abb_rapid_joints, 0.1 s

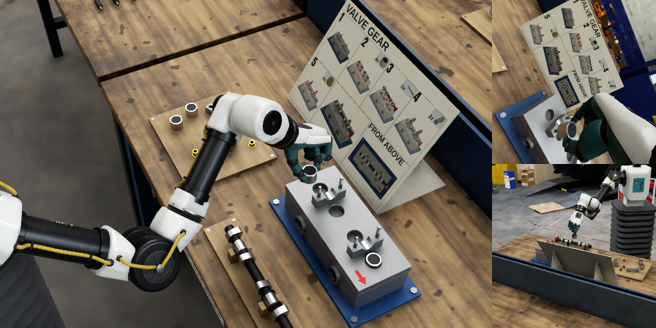R joints 33 37 89 13 -87 1, 526 -538 182, -9 -31 -95, 97 -26 0, 15, tips 15 25 124, 15 65 125, 7 45 63, -10 43 56, -22 42 51. Torso joints 401. Base. Camera -272 -834 1197, 56 31 -76, 49 -87 0
MoveAbsJ [33.3,37.2,88.7,13.3,-87.3,1.5], vmax, fine, tool0;
g_MoveTo 14.9;
Set_thumb [14.9,25.3,124.3];
Set_index [14.9,65.4,125.1];
Set_middle [6.9,44.9,62.9];
Set_ring [-9.8,43.1,55.9];
Set_little [-21.7,41.6,51.3];
Set_torso [400.6];
Set_base [0.0,0.0,0.0];

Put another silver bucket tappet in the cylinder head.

MoveAbsJ [34.6,41.6,81.3,12.2,-84.6,6.4], vmax, fine, tool0;
g_MoveTo 0.1;
Set_thumb [16.1,39.7,120.2];
Set_index [16.8,51.4,121.2];
Set_middle [6.9,45.0,62.8];
Set_ring [-10.0,43.3,55.7];
Set_little [-21.0,40.7,52.0];
